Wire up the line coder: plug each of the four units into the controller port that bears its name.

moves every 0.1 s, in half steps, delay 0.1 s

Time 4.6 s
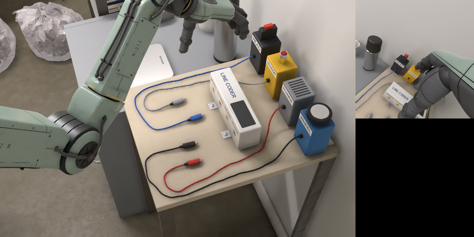C553 R509690453502600508590494544115t519487648i527625649m505626650r484626645e438680372

hold
Rm500498500
Ri497500500m500477498r500488501
Ri495500500m501448482r500451492
Ri493500499m502436455r502430465
Rm502454450r503441438
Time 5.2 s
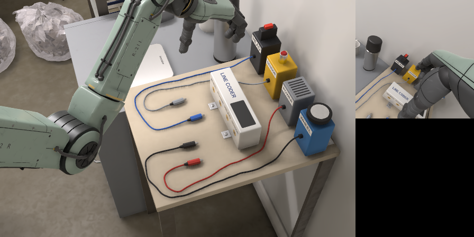C553 R509690453502600508590494544099t519487648i523624649m506585640r483592643e438680372

Rm502480465r504473445
Rr501494470
Rm500498492r500500491
Ri500501500m500500494
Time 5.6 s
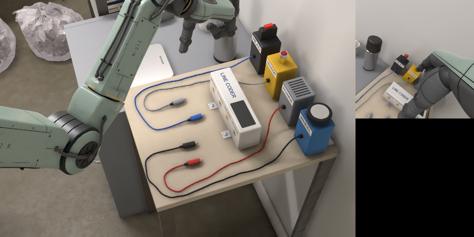C553 R509690453502600508590494544081t520487647i520621650m508553595r487548581e438680372

R495504491497494494500t500503501i500497500
R487510478494484487500t500507501i500494500
R482516468491476481500t500510501i500491500
R481518464491474479500t500511500i500490500
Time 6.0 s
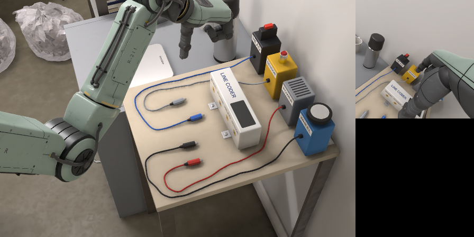C553 R507692450509599505585490552073t520492649i520616650m508553590r487549580e436682369

R481520464489474479500t500510500i500490500
R481522464489474479500t500510500i500489500
R481524466489472479500t500511500i500489500
R483526466489472479500t500511500i500489500
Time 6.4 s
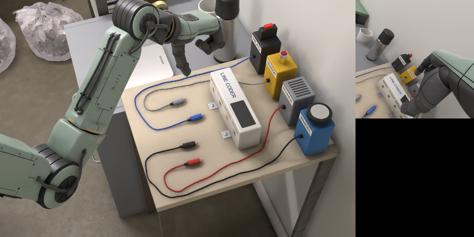C553 R503696441524597501570482569053t520505649i520602650m508553590r487549580e429688358

R483526466491474479500t500511500i500490500
R484528468491474479500t500510500i500490500
R484530470491474479500t500510500i500489500
R484532470489474479500t500510500i500489500
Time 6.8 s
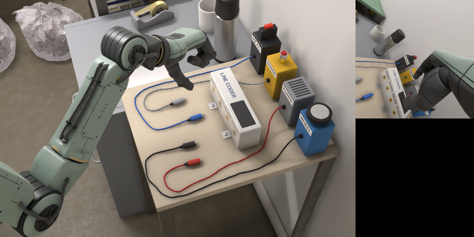C553 R500702434540592500550478584033t520519649i520589650m508553590r487549580e420693347

R484532470489474477500t500510500i501489500
R484534472491474479500t500510500i500495500
R486534472491474479500
R488536471491474479500t500504499i501493499m500500499r500500499
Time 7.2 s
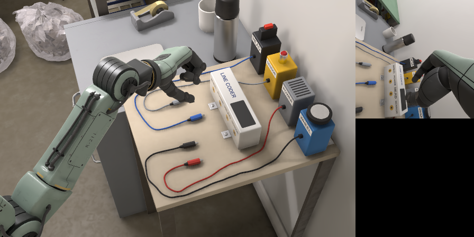C553 R497709428555584503528478593016t520531649i521578650m508553590r487549580e412696335

R486538474489474479500t499500500i500498500m500500499r500499500
R487540476489474479500t500502500m500499500
R489540477491474479500t500504499i500497499m500499500r500500499
R489540479491474479500t501513497i502488497m500500497r500500497
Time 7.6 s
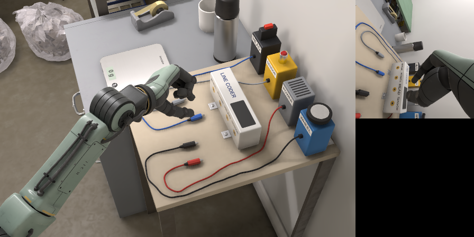C553 R495717423567574509505483598012t519533649i521576650m508552589r487548580e404696325

R491542479489472477500t500502500i500501500m500501500r500501500
R491542479489472477500t500503500i500499500m500501500r500501500
R493540481491476481500t499495502i498508502m500500502r500500502
R494538483492480485500
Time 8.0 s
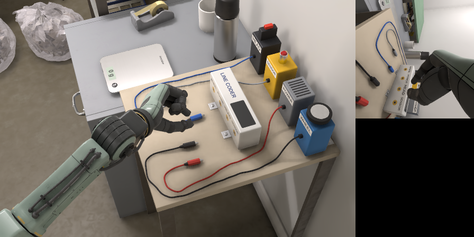C553 R493726418575563519483492598004t520539648i521572649m508553589r487549579e398696319

R496526488494486489500
Rt500499500i500502500
R500502500
hold
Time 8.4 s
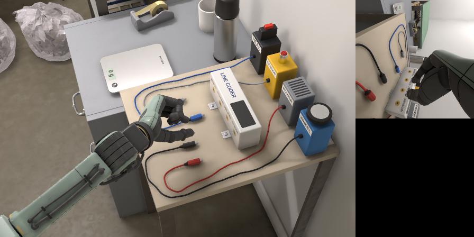C553 R493730417578559523474496597009t519536649i521576650m508552589r487548580e395696317

hold
R500512502
R500532502
R501548504
R501556504500498500500
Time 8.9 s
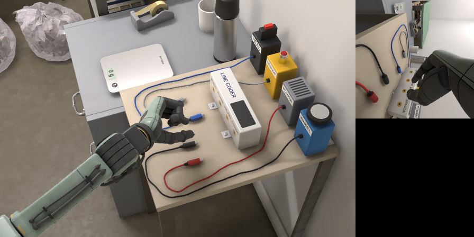C553 R493733417578559523474496597009t519536649i521576650m508552589r487548580e395696318

R503558504
R503556504
R501548504
R500538502
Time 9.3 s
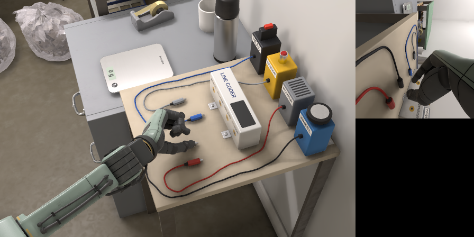C553 R493746418577559524473496596009t519536649i521576650m508552589r487548580e397696319

R500528500
R500520500
R500512500
hold
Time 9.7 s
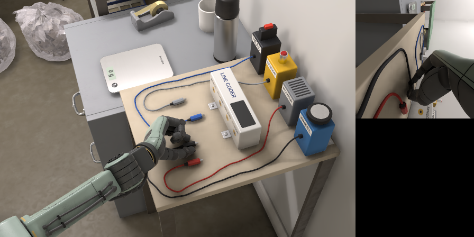C553 R493753418577559524473496596009t519536649i521576650m508552589r487548580e398696320

hold
Rt501502500i500498500
Rt501505500i500496500
Ri500495500
Rt502505500i501494500
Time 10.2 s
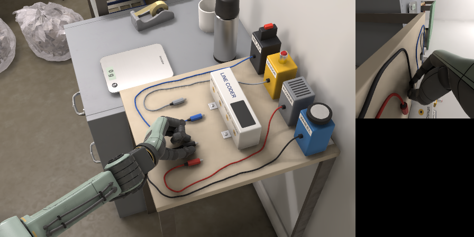C553 R493753418578558524473496596006t518539649i521575650m508552589r487548580e398696320

Rt501504500i501493500
R500506498t501504500i501493499
R500506498498500500500t501501500i501496499
Rt502509497i502488496m500500498r500500498
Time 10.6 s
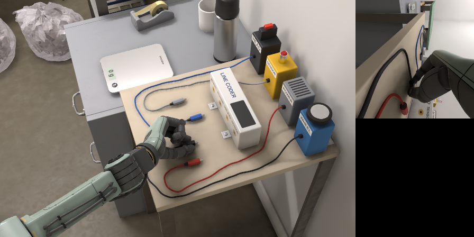C553 R493753418578558524473496596002t519542649i521572651m508552589r487548580e398696320

Rt502516494i503480493m500500496r500500496
Rt502521492i504476491
R500502498t502519493m500500496r500500496
R500488502t502519493m500500496r500500497
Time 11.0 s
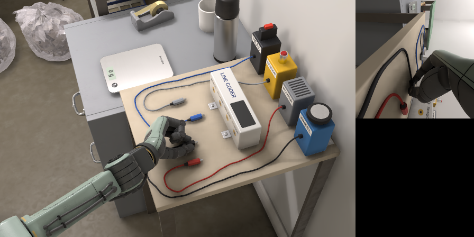C553 R493753419578558524473496596000t519544648i521571651m508553586r487548576e398696320

R501470508m500500496r500500497
R502446518t502514495i503483494m500500496r500501497
R504438532500498500500t502508498i502489497m500500496r500501497
R509452553r500501497
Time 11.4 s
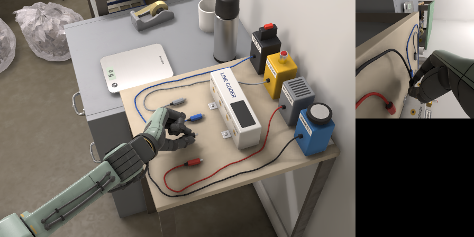C553 R494745421578559524473497596000t519543648i521571651m508553581r487549572e398696320

R512472571500496500500m500500497r500501497
R511490577t501510497m500501497
R511502579500496500500t501512496i502489496r500501498
R511506577t501514495i502487495r500502499
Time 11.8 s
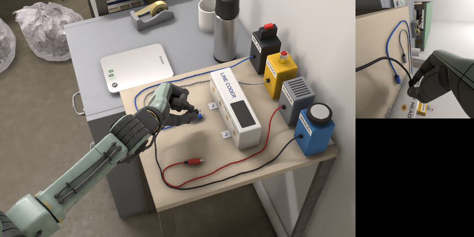C553 R496740437577559525471497596001t519542649i522570651m508554577r487550569e406696328

R512506573t501516495i502484494
R515512563500496502500t502518494i503482493
R519516548t502520494i503480493
R516518530t503522493i504478492
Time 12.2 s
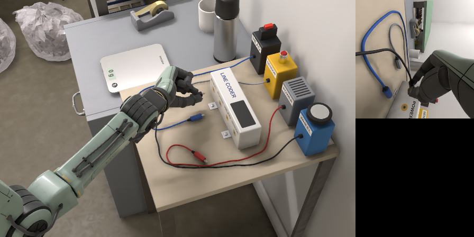C553 R499742452576559527469497595000t519542648i522570650m508554576r487552568e415695340

R513514518502500500500
R507508507t503518494i503481493m500500499
Rt502511496i501487495r499500499
Rt502509497i500489496
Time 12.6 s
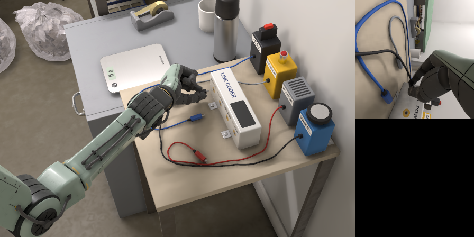C553 R502745456576559527469496595000t519543649i522570651m508554576r487552568e419694345

Ri501490497
R502500500
R508500503t502511497
R515498504
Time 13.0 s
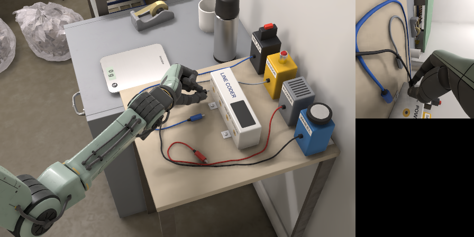C553 R502745456576559527469496595001t519542649i521570651m508554575r486552567e419694345

R515498504
R513500504
R510500503
R508500501
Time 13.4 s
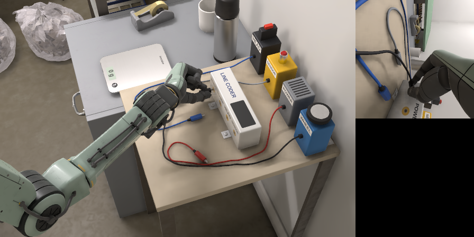C553 R505745457576559527469496595001t519542649i521570651m508554575r486552567e421693347

R506500501
Rt501513496i502488496
R504498501t501515495i502485495
Rt502517494i503483494
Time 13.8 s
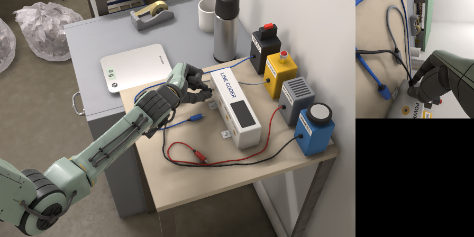C553 R506745457576559527469496595001t520542649i521570651m508554575r486552567e422693347

Rt502519493i503481493
Rt502523492i504477491m500500501r500500501
R506500501t504533485i507467484
R510500501t504534485i507466483
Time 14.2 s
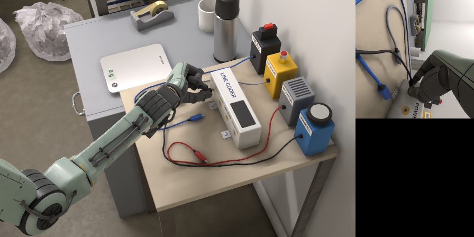C553 R506745457576559527469496595000t520543648i521570650m508554576r486552567e422693347

R512500502t504535484i507466483
R515500504t504534485
R517498504
R519498505
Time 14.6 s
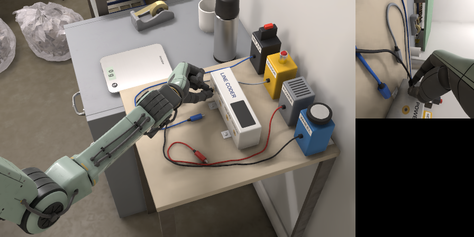C553 R507745457576559527469496595000t519543648i521570650m508554576r486552568e423693348

R519500505
R519500504
hold
hold
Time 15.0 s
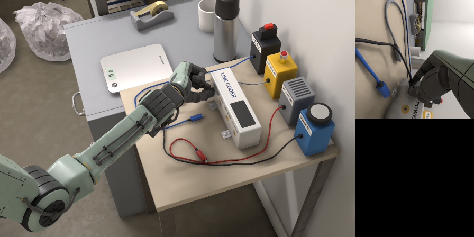C553 R508745457576559527469496595000t520544648i521570650m508554576r486552568e424692349

R510500503
R504500501
R498500500
R496500499
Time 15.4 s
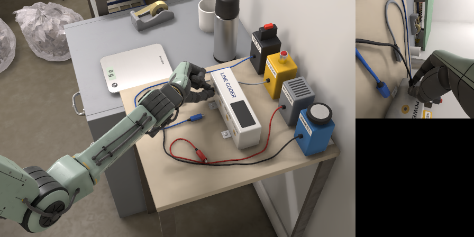C553 R508745457576559527469496595000t520543648i521570650m508554576r486552568e423692348

hold
R497500496t504528489i506471487m500501499r500500499
hold
Rt504531487i506468485
Rt503525490i505474489
Rt501509497i501491497
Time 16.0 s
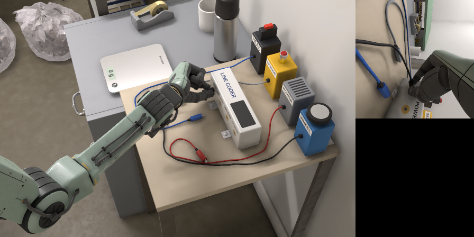C553 R507745457576559527469496595000t519543648i521570650m508555575r486552567e423693348

R495500497t500499500i500501500
hold
R494498499t500499500
R494494499i500500499
R494490497t501497500i500502500
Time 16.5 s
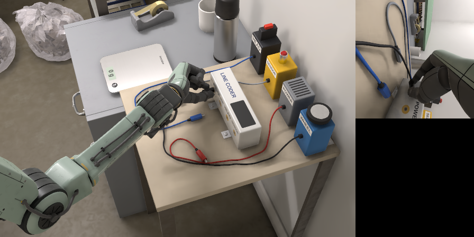C553 R507745457576559527469496595003t519541648i521572651m508555575r486552567e422693348

R483484492t501494500i499505500m500500502r500498504
R470478486m500498507r500499506
R463476467500498500500t500497500m500498510r501499506
R463478451m500499505r501499507
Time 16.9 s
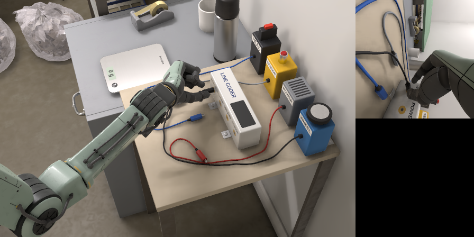C553 R503741455576559527469496595010t519536648i521576650m508554578r486550570e419694344

R474494443500496500500m500498505r500499506
R488508443i500499499m500499504r500498505
R492518455r500499503
R490520471i500499500m500500503
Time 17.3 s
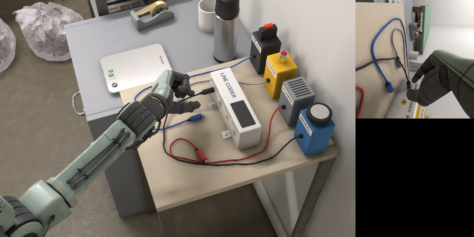C553 R497739444576559529467496594010t519536648i521577650m508551586r486549578e411696334

R494512485m499501502
hold
R500502500500498500500
hold
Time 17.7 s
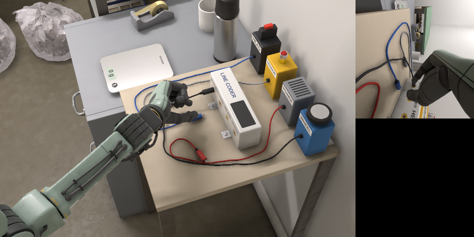C553 R495742439576559529467496594010t519536648i521576650m508552589r487548580e409696331

hold
R508518503
R517536504
R515542504
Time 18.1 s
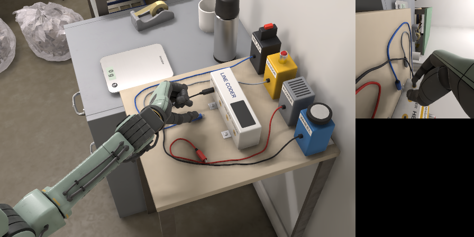C553 R496744440575559530466496594010t519536648i521576650m508552589r487548580e410696332

R508538503
R504530499
R500520500
R500508500
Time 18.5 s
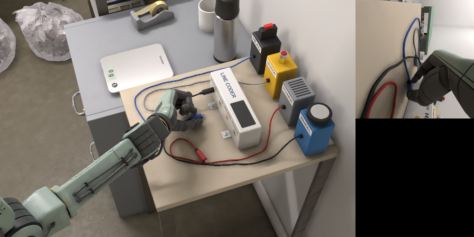C553 R498752440575559530466496594010t519536648i521576650m508552589r487548580e412696334

hold
hold
Rt501501501i500497500
Rt501504501i501494500
R500504500
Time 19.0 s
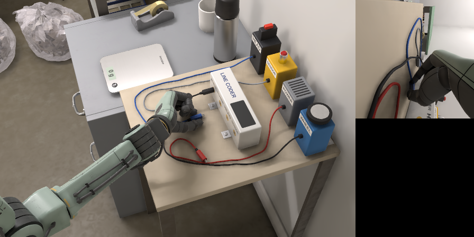C553 R498753440575558530466496594009t518536648i521576650m508552589r487548580e412696334

Rt501506500i501493500
Rt501507499i501492499
Rt501507499i501491499
Rt501505499i501492498
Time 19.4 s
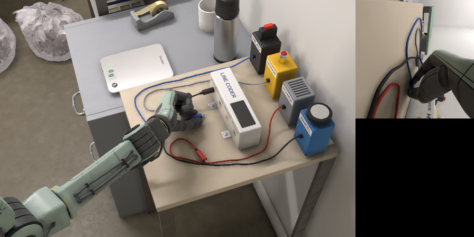C553 R498753441575558530466496594002t519541649i521572651m507552589r487548580e412696334

Rt502512496i503484495m501500498r500500497
Rt503520493i504477491m501500496r500500496
Rt503522492i505475490
R500502498t503523492i505474490m500500496r500500497
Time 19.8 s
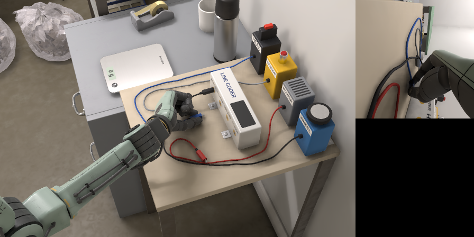C553 R498753441575558530466496594000t519542649i521570651m508552587r487549577e412696334

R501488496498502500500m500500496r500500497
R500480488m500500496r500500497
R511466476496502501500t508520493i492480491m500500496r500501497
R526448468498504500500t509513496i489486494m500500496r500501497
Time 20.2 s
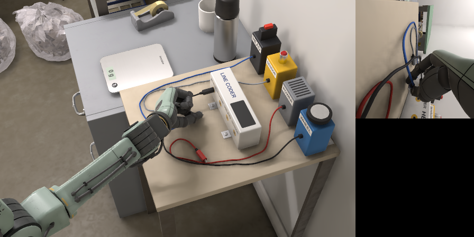C553 R499749440576558529467496594000t512549646i536563650m508552582r487549573e411696333

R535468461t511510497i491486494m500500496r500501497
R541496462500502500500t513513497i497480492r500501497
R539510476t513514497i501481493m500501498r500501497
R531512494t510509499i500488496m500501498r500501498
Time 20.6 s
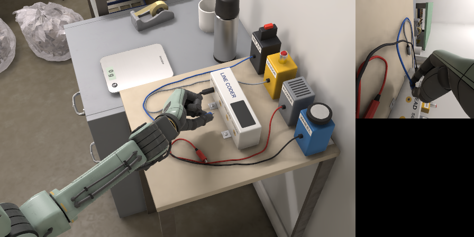C553 R506743432576559528468496595000t509545647i524568651m508552577r487550569e411696332

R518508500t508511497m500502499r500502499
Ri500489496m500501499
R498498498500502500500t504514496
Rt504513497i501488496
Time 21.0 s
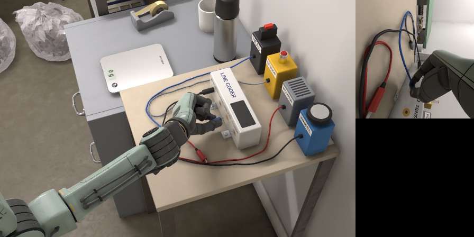C553 R510745431576559527469496595000t512542648i523568651m508554576r487552567e413696333

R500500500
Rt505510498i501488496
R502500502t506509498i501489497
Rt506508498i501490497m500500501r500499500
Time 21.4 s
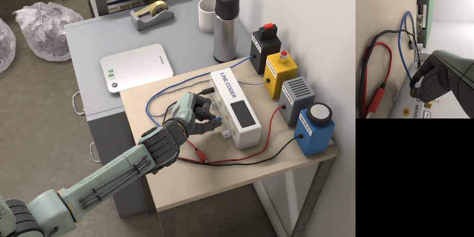C553 R510745431576559527469496595000t511543648i523568651m508554575r487552567e413696333

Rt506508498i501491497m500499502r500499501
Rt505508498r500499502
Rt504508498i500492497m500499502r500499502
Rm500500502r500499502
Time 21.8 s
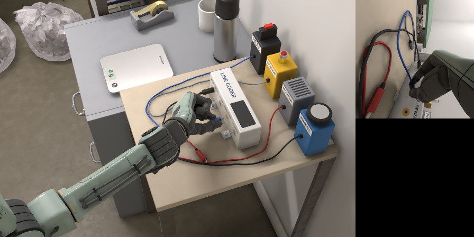C553 R510745431576559527469496595001t514541649i523568651m508553577r487551568e413696333

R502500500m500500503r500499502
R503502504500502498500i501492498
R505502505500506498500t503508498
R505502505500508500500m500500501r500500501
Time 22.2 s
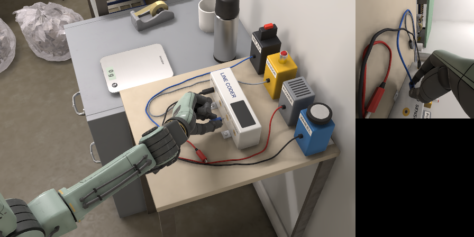C553 R511745431577558526470497595001t514541649i522569651m508553580r487550571e414696333

R507500505500506500500
R509500505500504500500r500500501
R510500503
R510500503
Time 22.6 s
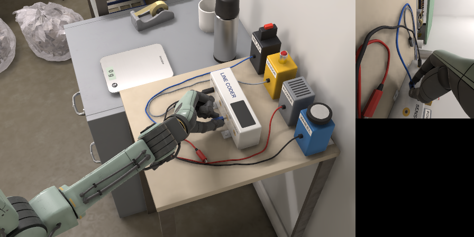C553 R512745432578558523474497597001t515541649i522569651m508553581r487550572e415696335

R508500503
Rt502509498
Ri501491497r500500499
Rt501510498i502490497m500500498r500500498
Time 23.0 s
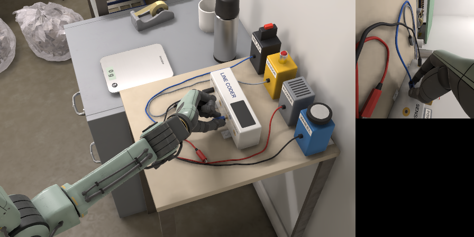C553 R513745433578558523475497597001t516541649i522569651m508553581r487550572e415695335

R506498501t501511497i502489496m500500497r500501497
Rt500515496i502487496
R508500501i502486495m500501497r500501498
R510500503
